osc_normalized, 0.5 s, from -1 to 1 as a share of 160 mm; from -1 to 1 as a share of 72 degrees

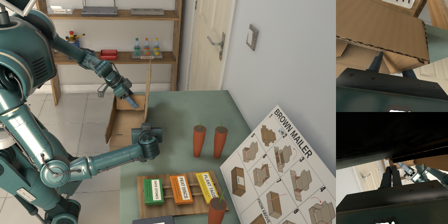R 488 -85 885, -1 95 -30, -100 -1 0, 5. L 459 98 887, 62 -3 -79, 3 100 -2, 48. Base. Camera 412 -1056 1609, 14 82 -55, 99 -14 5

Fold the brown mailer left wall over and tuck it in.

[0.000, 0.000, 0.000, 0.000, 0.000, 0.000, 1.00, 0.044, 0.045, -0.026, 0.005, 0.002, -0.022, 0.99, 0.000, 0.000, 0.000]
